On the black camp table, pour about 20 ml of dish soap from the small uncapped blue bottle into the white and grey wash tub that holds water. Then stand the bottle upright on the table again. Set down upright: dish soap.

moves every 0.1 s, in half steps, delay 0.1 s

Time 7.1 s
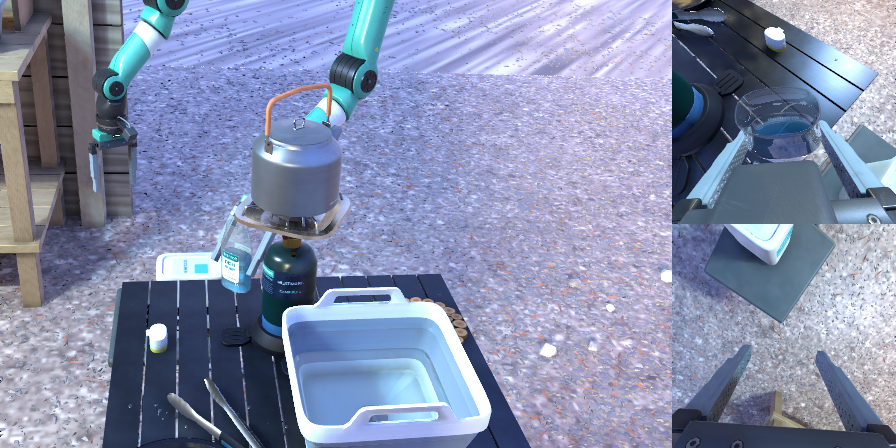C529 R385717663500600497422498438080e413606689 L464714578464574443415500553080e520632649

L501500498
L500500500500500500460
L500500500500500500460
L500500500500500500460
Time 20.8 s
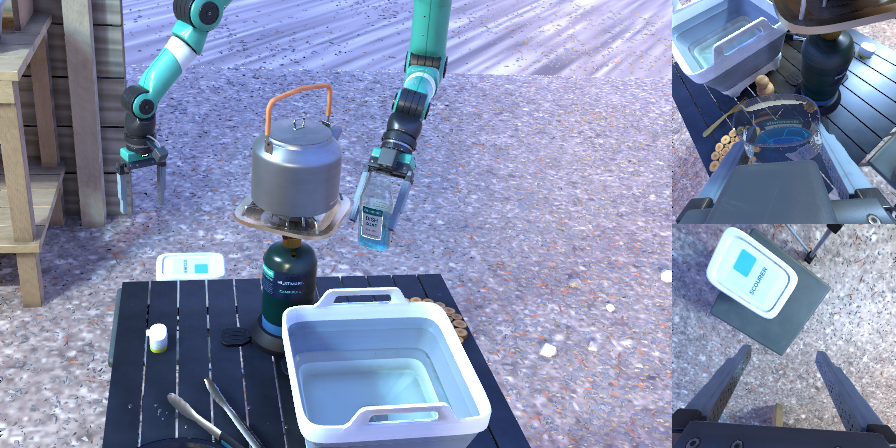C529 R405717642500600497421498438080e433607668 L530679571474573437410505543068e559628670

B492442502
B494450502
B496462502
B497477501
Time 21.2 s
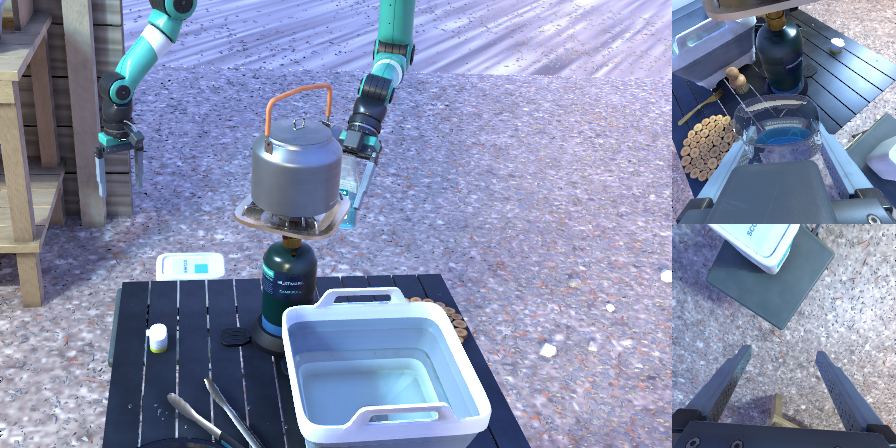C529 R388717660500600498422498438080e417607686 L514679590474573436409505542068e543628688

hold
hold
hold
hold
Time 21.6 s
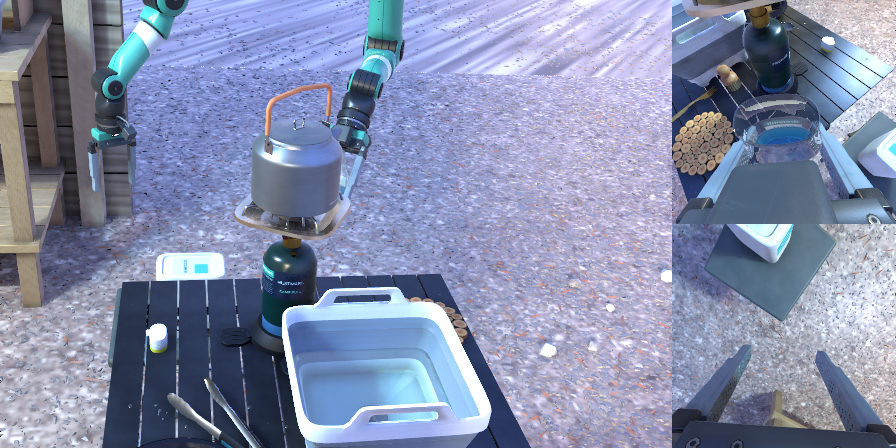C529 R385717664500600497422498438080e413607690 L511679594474573436409505542068e539628693

hold
hold
L488512488
L476526476502502501500
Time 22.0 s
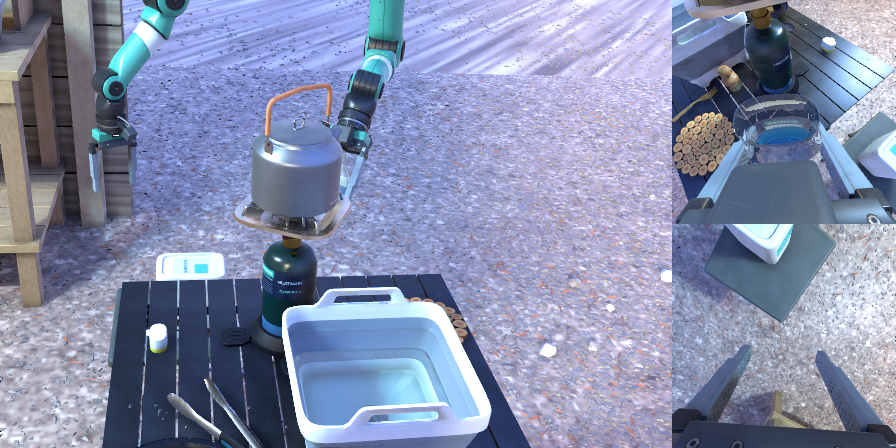C529 R385717664500600497422498438080e413607690 L511679594474573436409505542068e539628692

L456542461504502502500
L443550451504504500500
L428554446504504500500
L419552442504506502500
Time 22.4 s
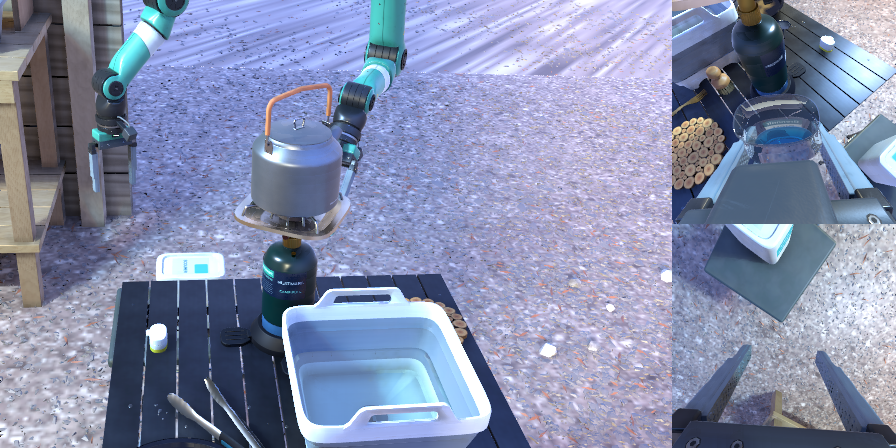C529 R385717664500600497422498438080e413607690 L504686588474574438410504543068e540631683

L411548445504506502500
L406546450504506502500
L401544456502508501500
L400542464501508503500
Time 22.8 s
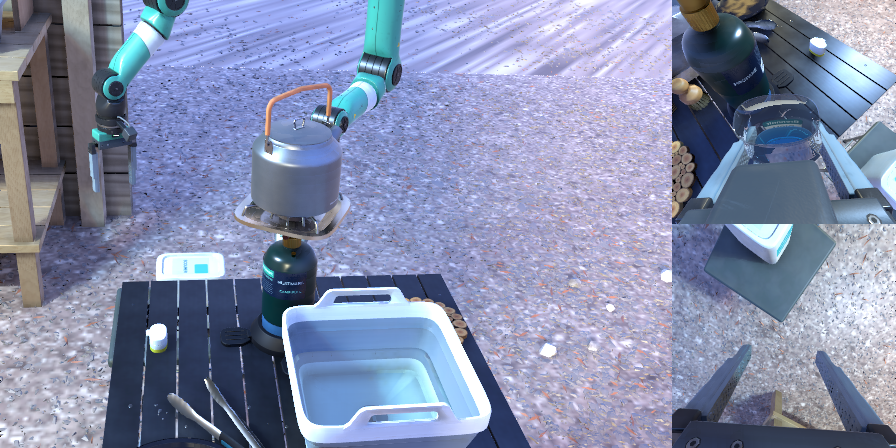C529 R385717664500600497422498438080e413607690 L488695577471575440411503546068e535634666

L402540474501508503500
L408540481501508503500
L423542490501508503500
L442542498501508503500
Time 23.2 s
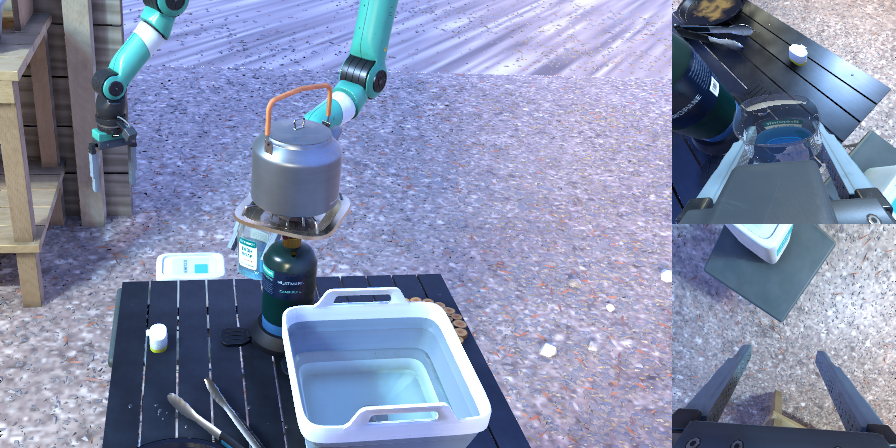C529 R385717664500600497422498438080e413607690 L471703572468574442413501550068e525633652

L465540504
L482536505502504501500
L494530504
L499524502
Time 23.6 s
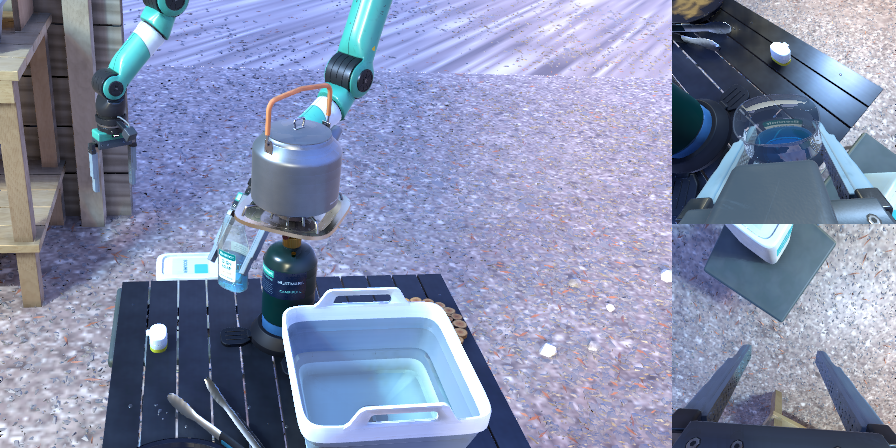C529 R385717664500600497422498438080e413607690 L462710571464574443415500553068e518631645

hold
L500506500
hold
hold
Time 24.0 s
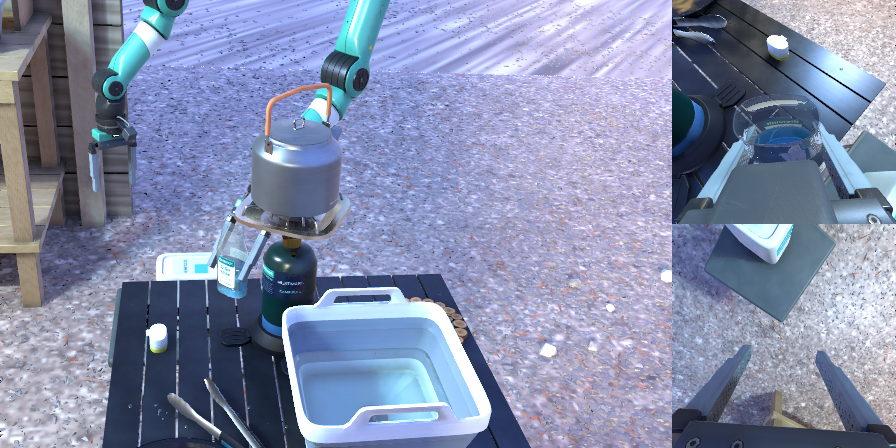C529 R385717664500600497422498438080e413607690 L462714572464574444415500553068e516630643

hold
L500500500500500500512
hold
hold
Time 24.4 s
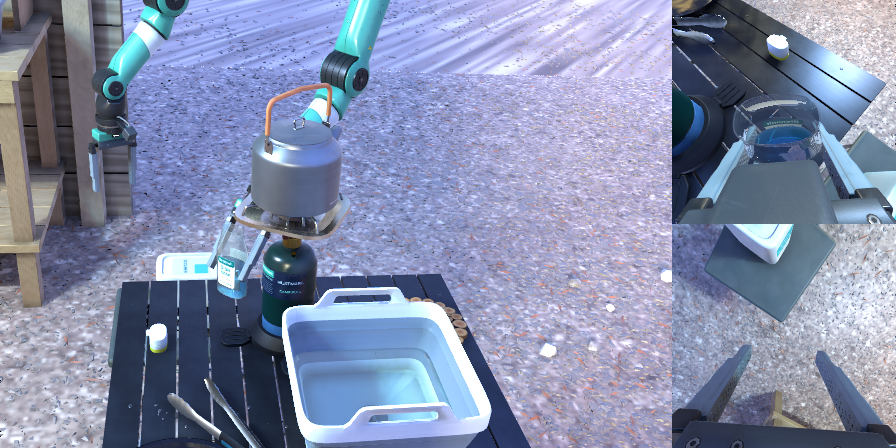C529 R385717664500600497422498438080e413607690 L462714572464574444415500553068e516630643

hold
hold
hold
L506498507
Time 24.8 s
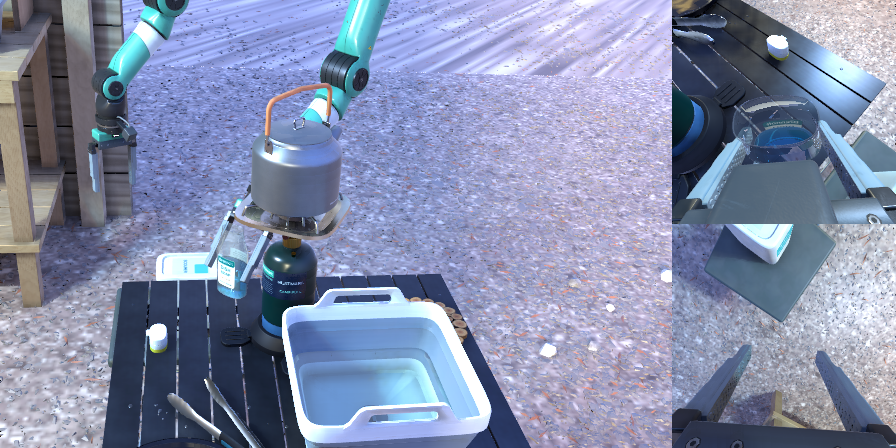C529 R385717664500600497422498438080e413607690 L462714572464574444415500553080e516630643

L512494516
L522488534
L531480549
L539472561
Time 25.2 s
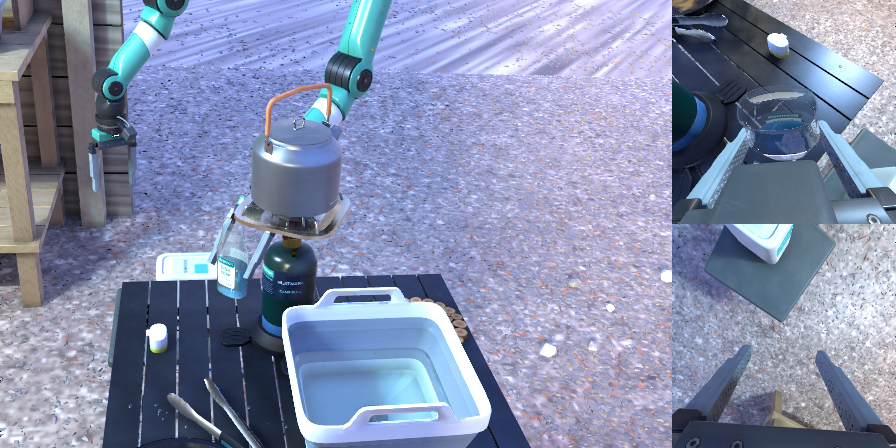C529 R385717664500600497422498438080e413607690 L464713574464574444415500553080e519631647

L544464568
L543458570
L541456564
L535460555
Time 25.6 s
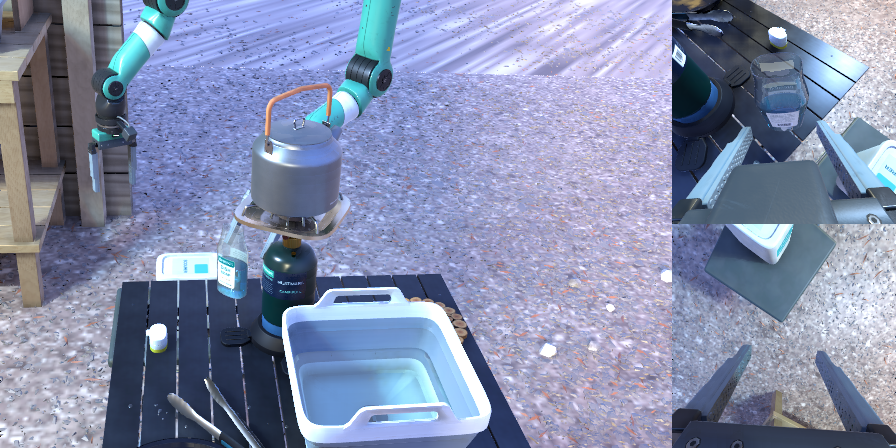C529 R385717664500600497422498438080e413607690 L472707586464575444415500553080e531634661

L525468542
L516478527
hold
hold
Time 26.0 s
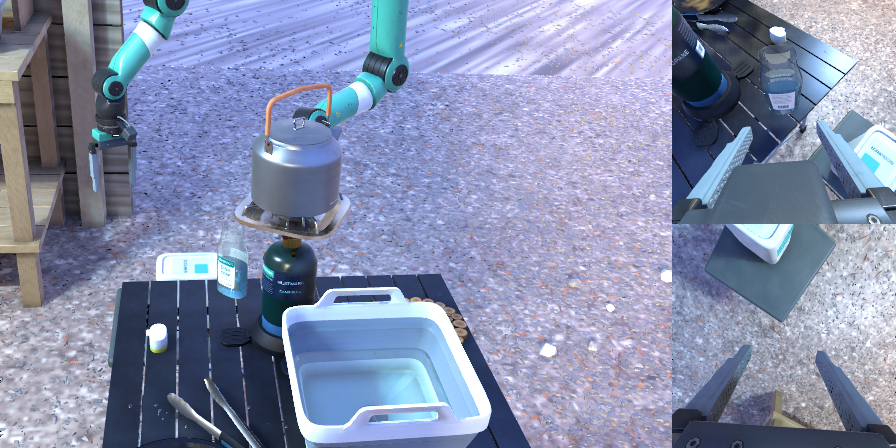C529 R385717664500600497422498438080e413607690 L477700595464575444415500553080e540634670

hold
hold
hold
hold
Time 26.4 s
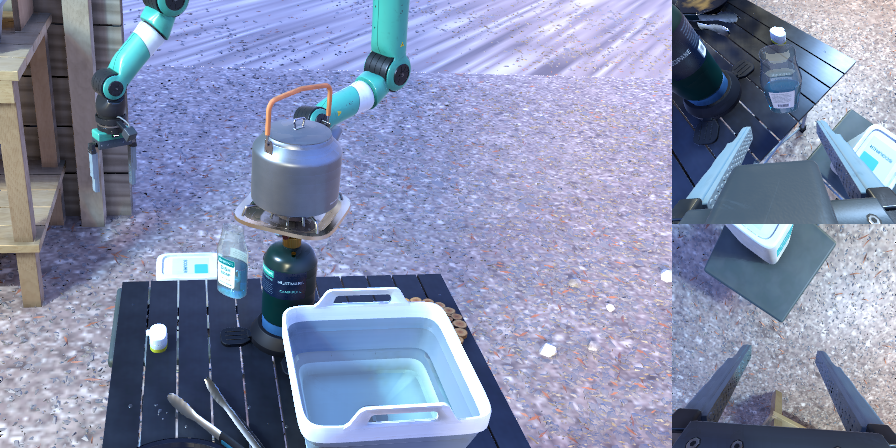C529 R385717664500600497422498438080e413607690 L477700595464574444415500553080e540634670

hold
hold
hold
hold
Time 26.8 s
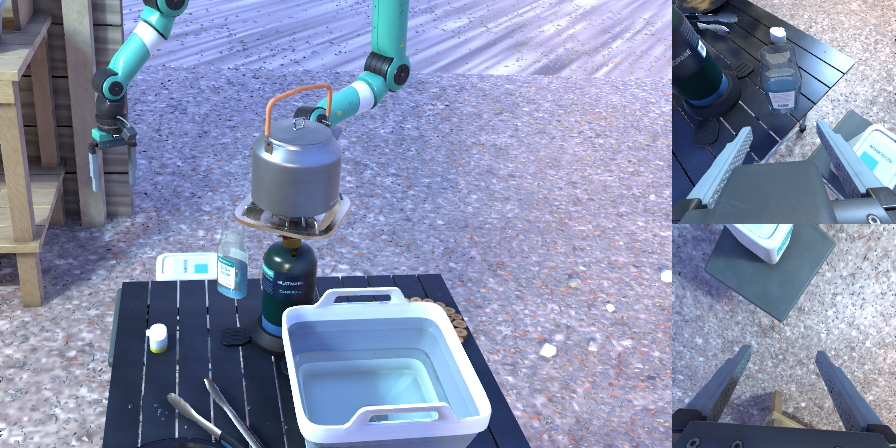C529 R385717664500600497422498438080e413607690 L477700595464574444415500553080e540634670

hold
hold
hold
hold
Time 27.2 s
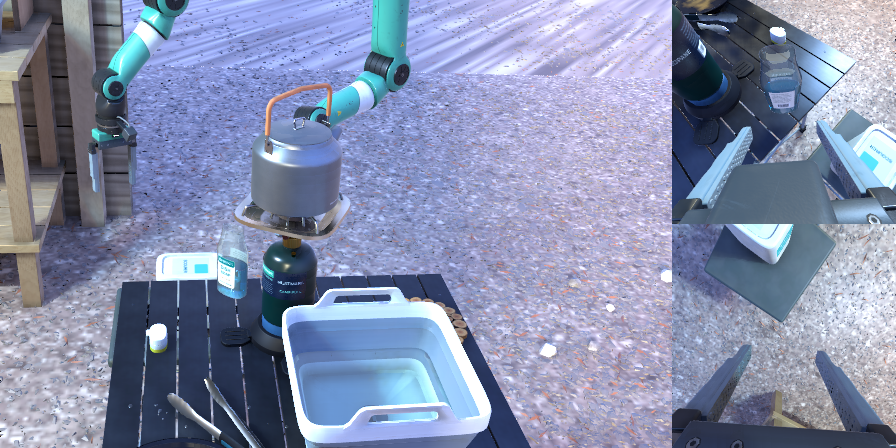C529 R385717664500600497422498438080e413607690 L477700595464574444415500553080e540634670

hold
hold
hold
hold
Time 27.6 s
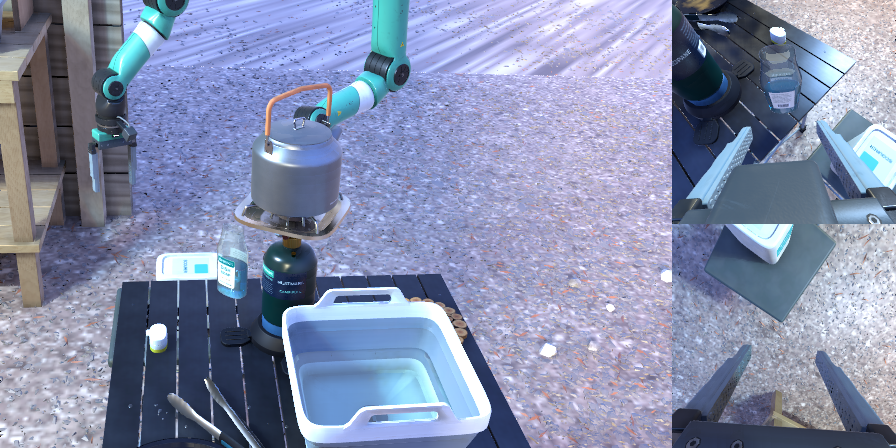C529 R385717664500600497422498438080e413607690 L477700595464574444415500553080e540634670

done
